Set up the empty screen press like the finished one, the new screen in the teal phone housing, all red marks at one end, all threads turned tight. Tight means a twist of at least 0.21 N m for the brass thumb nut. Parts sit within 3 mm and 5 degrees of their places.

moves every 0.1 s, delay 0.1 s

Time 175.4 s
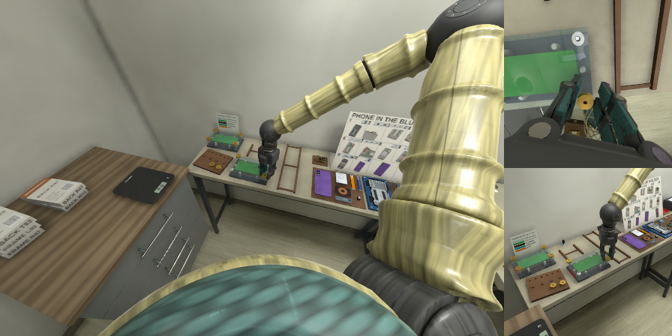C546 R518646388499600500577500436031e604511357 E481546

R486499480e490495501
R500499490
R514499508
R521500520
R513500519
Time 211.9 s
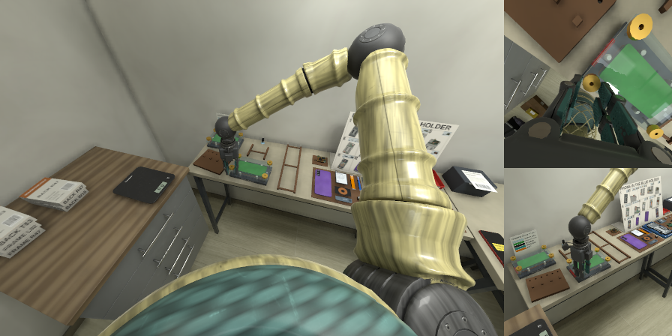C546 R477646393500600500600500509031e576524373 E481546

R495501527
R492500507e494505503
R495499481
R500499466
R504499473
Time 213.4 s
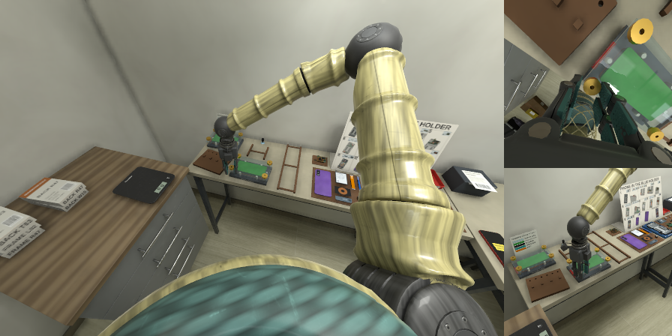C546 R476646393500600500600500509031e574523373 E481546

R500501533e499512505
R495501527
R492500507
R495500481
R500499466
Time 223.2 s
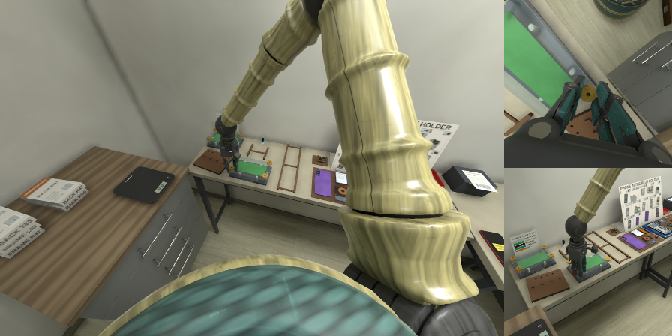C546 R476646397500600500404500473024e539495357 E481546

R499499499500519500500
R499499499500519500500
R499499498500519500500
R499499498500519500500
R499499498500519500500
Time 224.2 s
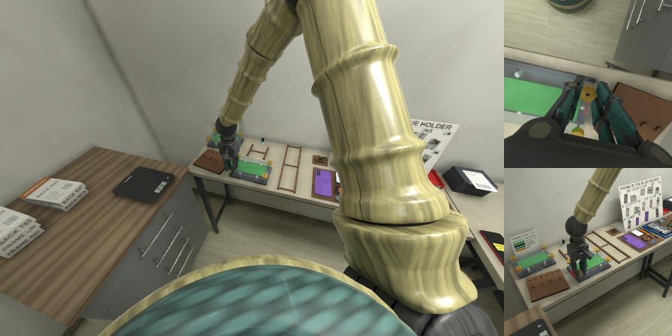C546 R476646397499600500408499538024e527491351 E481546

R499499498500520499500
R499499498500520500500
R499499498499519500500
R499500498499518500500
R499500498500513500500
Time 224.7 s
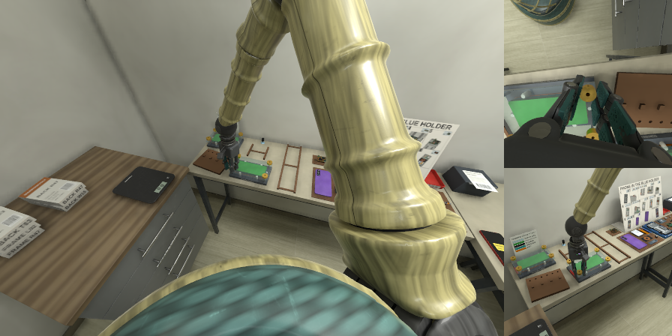C546 R476646397500600500425500566025e520489347 E481546

R499499499500495500500
hold
hold
R499500499500499500500
hold
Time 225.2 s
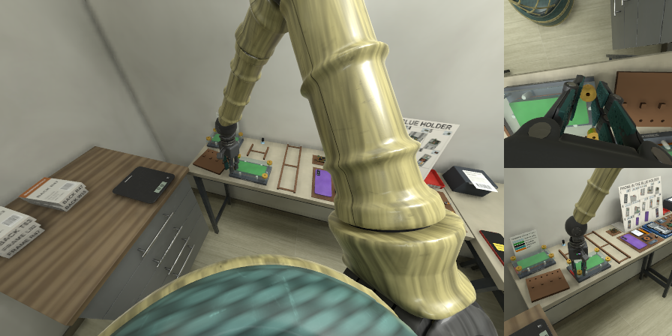C546 R476646397500600500424500565024e519489347 E481546

R499500499500505500500
R499500499500519500500
R499500499500528500500
R499500499500529500500
R499500499500522500500e490499495
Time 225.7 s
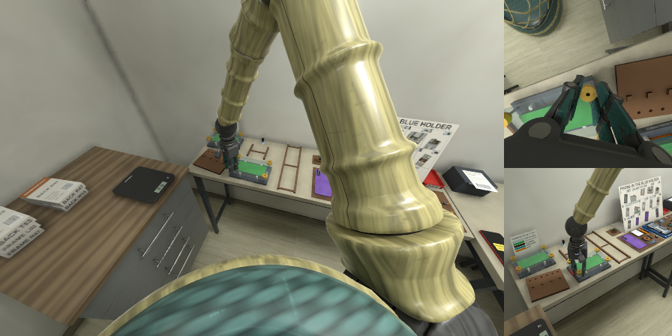C546 R476646397500600500443499582025e516488345 E481546

R499500499500512500500
hold
hold
R499500499500502500510
R499500499500502500509
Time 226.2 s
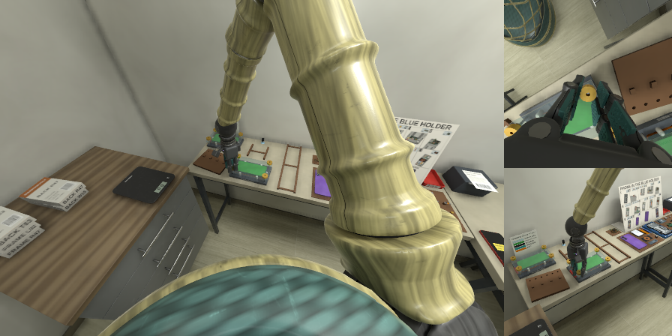C546 R476646397500600501455499589025e513488344 E481546

hold
R500499499
R501495500500500500500
R501487501500497500500
R501483503500490500500
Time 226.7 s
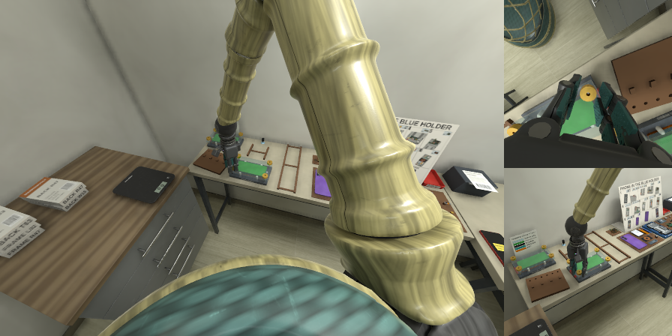C546 R476644397500600501456499590034e513488343 E481546

R501488506500478500500
R503495509499468500500
R504500511499463500500
R504500511500462500500e532509518
R503499510500461500500
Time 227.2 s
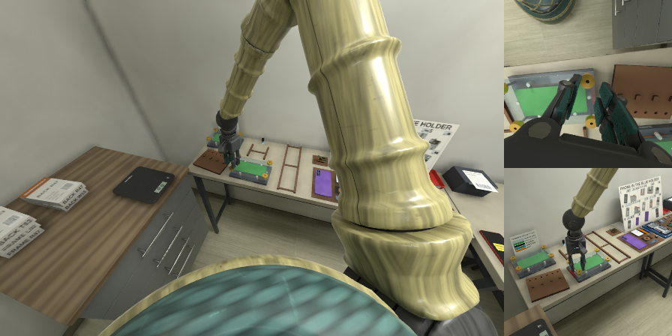C546 R478640401500600500418500557034e523487346 E481546

R503499509500462500500
R503500510500462501500
R503500511500462501500
R503500511500462500500e530515516
R503500510500463500500e529516515
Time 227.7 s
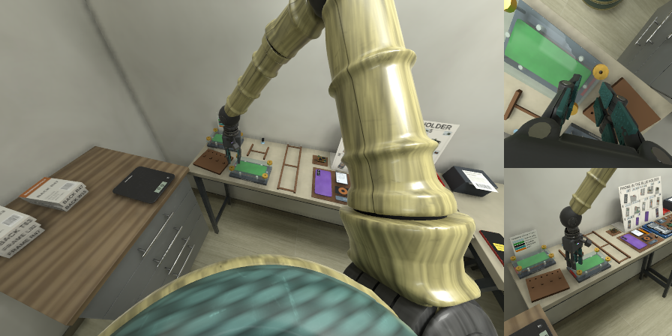C546 R479640407500600500401500488034e540493356 E481546

R503500510500463500500e528517514
R504500510500462500500e527517513
R503500510500462500500e526517512
R503500509500462500500e524518511
R503500510500462500500e523518510
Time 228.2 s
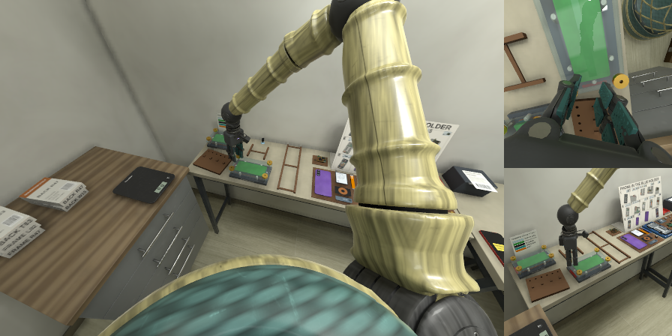C546 R481640412500600500432500426034e554503363 E481546

R503500510500462500500e522519510
R503500510500462501500
R503500510500463501500
R503500510500464500500
R503501508500468500500e514516506
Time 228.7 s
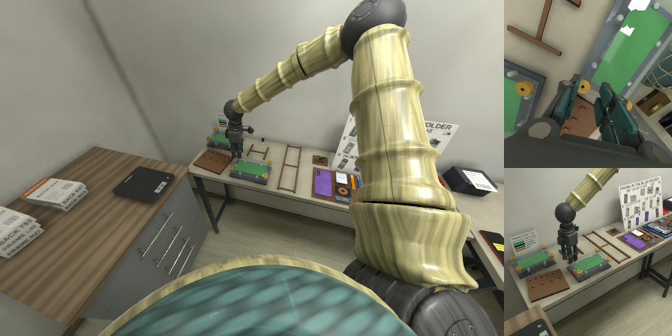C546 R482640418500600500496500400034e566512369 E481546

R502502505500477500500e511513505
R501502503500487500500
R500501501501494500500
R499500500
hold
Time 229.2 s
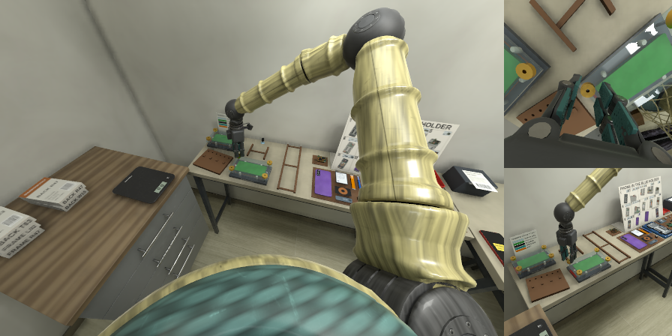C546 R483641420500600500527500404034e570518371 E481546

hold
R499505500
R498509500
R499511500
R500509499
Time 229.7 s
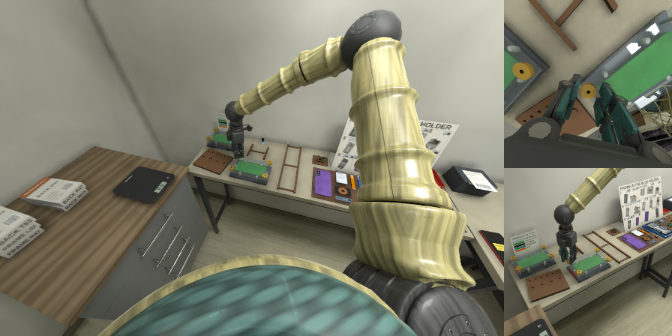C546 R483643420500600501527501404034e569519371 E481546

R500506499
hold
hold
R500499500500500500483
hold
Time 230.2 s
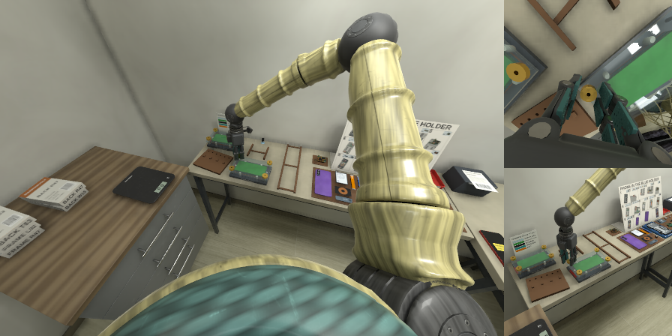C546 R483646420500600501527501404034e568520372 E481546

hold
hold
R500500500500504500500
R499500500500523500500e493494498
R499500500500543500500
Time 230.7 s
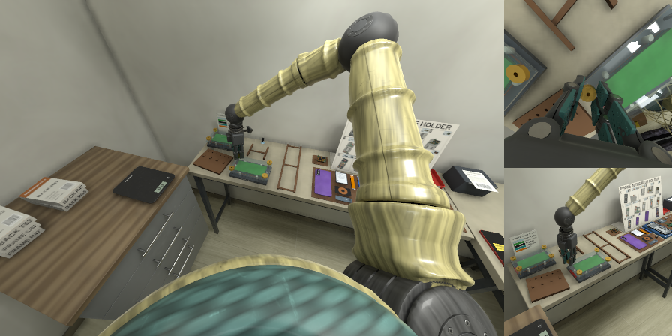C546 R483645420500600500520500402023e568519372 E481546

R499500500500552500500
R499500500500554500500e477481492
R499500500500554499500
R499500500500554499500e472482491
R499500500500554499500
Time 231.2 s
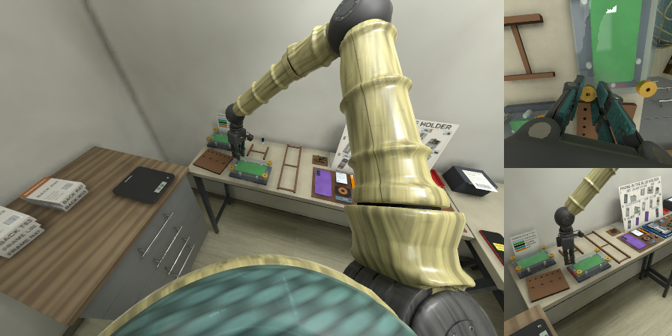C546 R483645420499600500431499428023e557511368 E481546

R499500500500555499500
R499500500500555499500e466483488
R499500500501554499500
R499500499501554499500e464486487
R498500499500554499500
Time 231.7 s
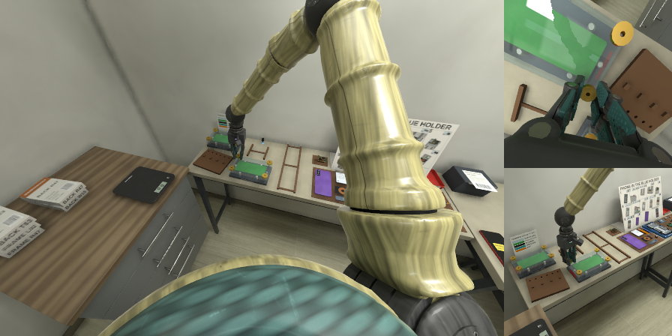C546 R483645420499600500402499521023e541502362 E481546

R498500499500554499500
R498500499500554499500
R498500499500555499500e463495486
R498500499499555499500
R498500499499555500500
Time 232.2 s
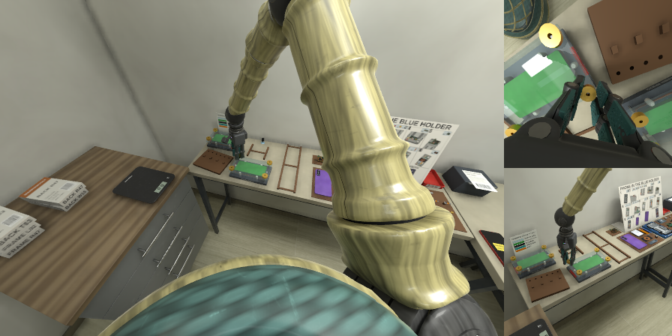C546 R483645420500600501465499594023e523497355 E481546

R498500499500552500500
R498500499500533499500
R498500499500513499504
R498500499500503500500
hold
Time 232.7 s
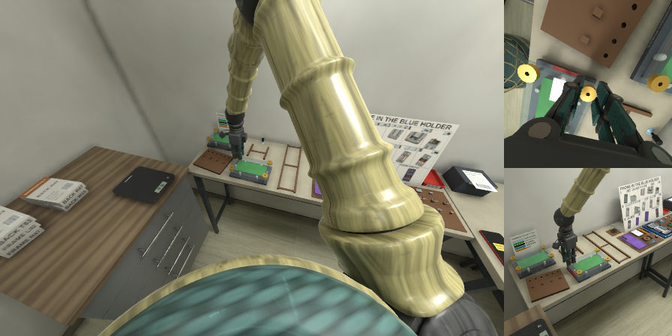C546 R483645421500600500523500597024e509496349 E481546

hold
hold
R498500498500515501500
R498500498500530501500e485501494
R498500498500536500500
R498500498499535499500
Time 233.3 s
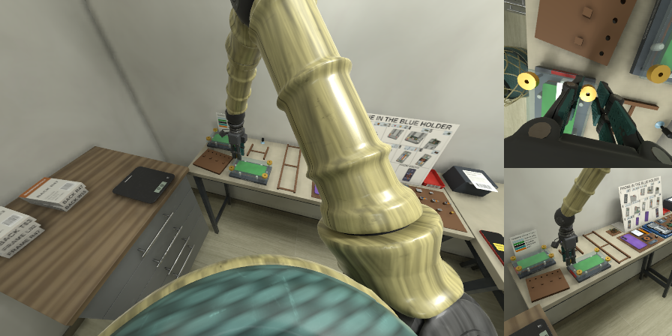C546 R483645421499600501542500591026e506496347 E481546

R497500498500521500500
R498500498500507500500
hold
hold
R498500498499500500511
